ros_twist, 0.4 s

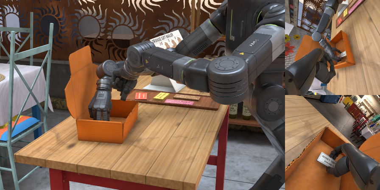R 543 -57 27, 0 1 -100, 29 96 1, 31, tips 15 20 125, 24 66 126, 6 67 125, -10 43 56, -22 42 51. L 487 76 173, 35 -7 -94, -5 99 -9, 0, tips 16 -41 106, 20 -50 107, 6 -45 63, -10 -43 56, -22 -42 51. Base. Camera 550 1334 574, -10 -95 -29, -99 11 0

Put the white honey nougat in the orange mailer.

right_twist: {linear: {x: 0.000, y: 0.001, z: -0.013}, angular: {x: 0.00, y: 0.00, z: 0.00}}
right_gripper: {position: 0.030}
right_thumb: {thumb_x: -0.004, thumb_y: -0.042, thumb_z: 0.008}
right_index: {index_x: 0.002, index_y: 0.023, index_z: 0.007}
right_middle: {middle_x: 0.001, middle_y: 0.015, middle_z: 0.005}
right_ring: {ring_x: 0.000, ring_y: 0.000, ring_z: 0.000}
right_little: {little_x: 0.000, little_y: 0.000, little_z: 0.000}
left_twist: {linear: {x: 0.000, y: 0.000, z: 0.000}, angular: {x: 0.00, y: 0.00, z: 0.00}}
left_gripper: {position: 0.000}
left_thumb: {thumb_x: 0.000, thumb_y: 0.000, thumb_z: 0.000}
left_index: {index_x: 0.000, index_y: 0.000, index_z: 0.000}
left_middle: {middle_x: 0.000, middle_y: 0.000, middle_z: 0.000}
left_ring: {ring_x: 0.000, ring_y: 0.000, ring_z: 0.000}
left_little: {little_x: 0.000, little_y: 0.000, little_z: 0.000}
cmd_vel: {linear: {x: 0.000, y: 0.000}, angular: {z: 0.000}}
